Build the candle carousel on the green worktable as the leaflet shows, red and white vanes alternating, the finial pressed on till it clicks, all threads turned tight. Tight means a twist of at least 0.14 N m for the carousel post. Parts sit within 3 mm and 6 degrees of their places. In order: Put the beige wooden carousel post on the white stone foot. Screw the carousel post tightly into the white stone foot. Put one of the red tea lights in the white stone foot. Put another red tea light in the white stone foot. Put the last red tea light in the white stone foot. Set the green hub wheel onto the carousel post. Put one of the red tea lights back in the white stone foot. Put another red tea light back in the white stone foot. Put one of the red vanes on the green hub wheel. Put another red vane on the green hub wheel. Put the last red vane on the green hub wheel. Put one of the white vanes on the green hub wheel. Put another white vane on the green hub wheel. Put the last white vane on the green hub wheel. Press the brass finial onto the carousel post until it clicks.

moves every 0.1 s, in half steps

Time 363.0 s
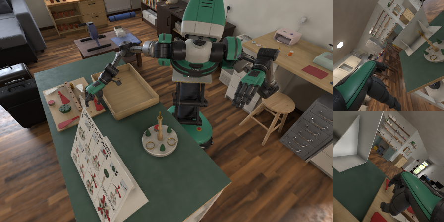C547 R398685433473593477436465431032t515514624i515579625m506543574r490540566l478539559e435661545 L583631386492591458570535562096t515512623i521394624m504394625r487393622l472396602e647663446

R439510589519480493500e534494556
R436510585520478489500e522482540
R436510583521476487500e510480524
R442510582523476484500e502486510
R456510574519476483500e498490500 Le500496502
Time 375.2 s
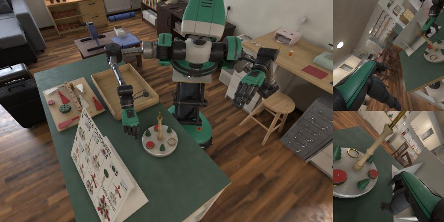C547 R461688384492597479538483409031t515515624i515579625m506544574r490541566l479539560e425640494 L583631386492591458570535562096t515512623i521394624m504394625r487393622l472396602e648663446

R401496551475522508500
R402498553479522507500e497526597
R401496551481522507500e505528589
R401498549487522505500e511524578
R400498547491522504500e512520565
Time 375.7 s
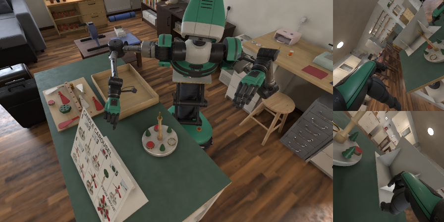C547 R433687397479591464520468407031t515515624i515579625m506544574r490541566l479539560e424647520 L583631386492591459570535562096t515512623i521394624m504394625r487393622l472396602e647663446

R400500547495522503500e513518554
R399502549500522502500
R398502547500522502500
R398506547500522502500
R400502547499522502500e509506529
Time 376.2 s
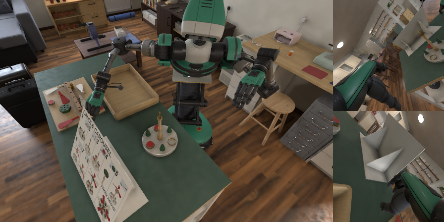C547 R405687411470589467501466406031t515515624i515579625m506544574r490541566l479539560e427650532 L583631386492591458570535562096t515512623i521394624m504394625r487393622l472396602e647663446

R400502547498522500500e510510522
R400502547500524500500e506508517
R400504547500524502500e504502509
R400502545504524501500e500498502
R400502545508526500500e496496491
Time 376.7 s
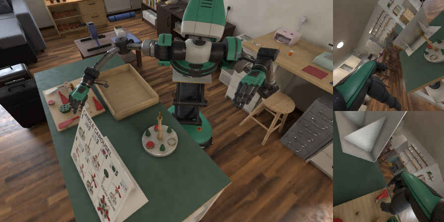C547 R377688424463590475481466408031t515515624i515579625m506544574r490541566l479539560e429651536 L583631386492591458570535562096t515512623i521394624m504394625r487393622l472396602e647663446

R399502543514528499500e491492480
R401504543518530498500e488488468
R403502540520530497500e486486458
R403502540524532498500e483484447
R405504540524532498500
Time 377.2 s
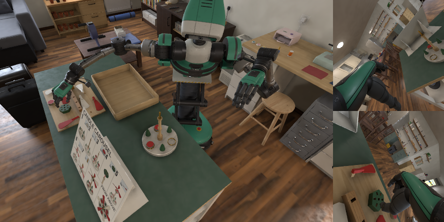C547 R350689437463593501455482413031t515515624i515579625m506544574r490541566l479539560e426648527 L583631386492590458570535562096t515512623i521394624m504394625r487393622l472396602e647663446

R406506537524530498500
R415510533520528499500
R427514530518524500500
R445516526515518501500
R459514518511512502500
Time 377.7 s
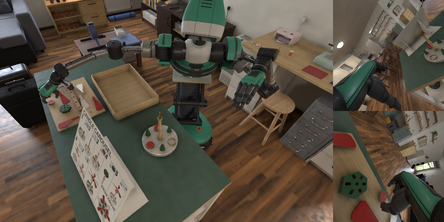C547 R329693447468591525435498424031t515515624i515579625m506544574r490541566l479539560e423644507 L583631386492591458570535562096t515512623i521394624m504394625r487393622l472396602e647663446

R476512510
R489510505502502501500
hold
hold
hold
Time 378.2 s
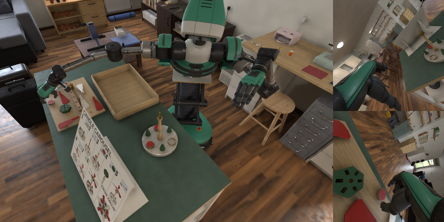C547 R325695449469591529433500426031t515515624i515579625m506544574r490541566l479539560e424643502 L583631386492591458570535562096t515512623i521394624m504394625r487393622l472396602e647663446

R499506502
R495512503500500502500
R493520504
R491524506
R491520506
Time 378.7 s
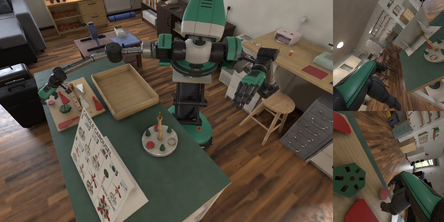C547 R324699450468590529433500426031t515515624i515579625m506544574r490541566l479539560e424644500 L583631386492591458570535562096t515512623i521394624m504394625r487393622l472396602e647663446

R495512503
R499506502
hold
hold
Rt500503500i500497500
Rt500505500i500495500
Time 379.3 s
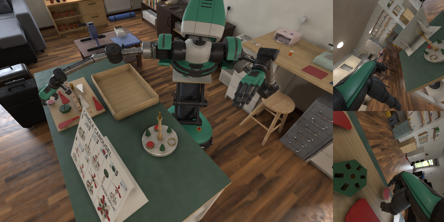C547 R323701450468590529433500426031t515515624i515578625m506544574r490541566l479539560e424645499 L583631386492591458570535562096t515512623i521394624m504394625r487393622l472396602e647663446

Ri500495500
Rt500504500i500495500
Rt500504500i500495500
Ri500495500
Rt500504500i500497500
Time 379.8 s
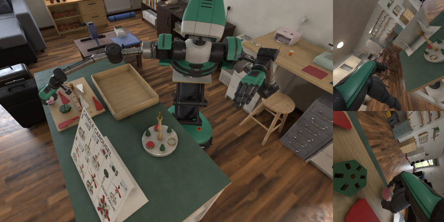C547 R323701450468590529433500426021t515521624i515571626m506544574r490541566l479539560e424645499 L583631386492591458570535562096t515512623i521394624m504394625r487393622l472396602e647663446

Rt500503499i500496499r500500499
Rt501507499i501492498m500500498r500500497l500500498
Rt501511498i501488497m500500497
Rm500500497r500500497l501500497
Rt501512498i501489498m500500497r500500497
Rm500500497l501501498
Rm500500497r500500497l500500498
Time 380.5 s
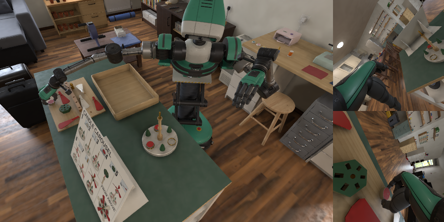C547 R323701450468590529433500426020t515522624i515570625m506544569r490540561l479540555e424645499 L583631386492591458570535562096t515512623i521394624m504394625r487393622l472396602e647663446

hold
Rm500500497r500501497l500500498
hold
R500498500m500500497r500501497l500501498
R502488500
R507478496498498500500
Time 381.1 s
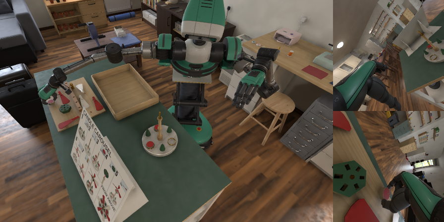C547 R323699450468590529433500426020t515522624i515570625m506544564r490541557l478541552e424644500 L583631386492591458570535562096t515512623i521394624m504394625r487393622l472396602e647663446

R520466491498496500500m500501498r500501499l500501499
R535454483496494501500
R553442473494490501500
R570436465492486502500
R587434458490484502500
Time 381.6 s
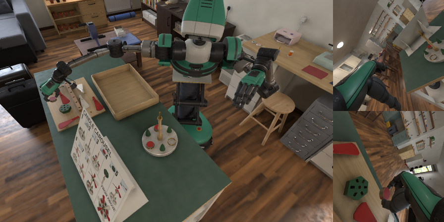C547 R337685442463591520441494420020t515522624i515570625m506545562r490542556l478542551e423644514 L583631386492591458570535562096t515512623i521394624m504394625r487393622l472396602e647663446

R595438452490482502500e504512549
R599440449490480500500e502514534
R599442449490480500500e502510524
R601442449490480500500e502504516
R601442449489480498500e501502506
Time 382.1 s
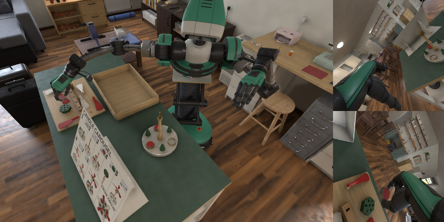C547 R364669428459591504456484411020t515522624i515570625m506545562r490542556l478542551e425647523 L583631386492591458570535562096t515512623i521394624m504394625r487393622l472396602e647663446

R601442449489480497500e500500498
R598442447489480497500e498498490
R598442447489480498500
R600442447491480498500
R599442449493482496500
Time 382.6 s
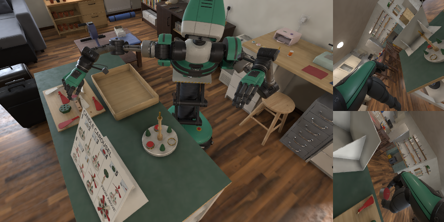C547 R391653413461591488473476407020t515522624i515570625m506545562r490542556l478542551e424646520 L583631386492591458570535562096t515512623i521394624m504394625r487393622l472396602e647663446

R598442447495482497500
R598448447497482497500
R600456447497484497500
R600472447500484498500
R602490444500484498500
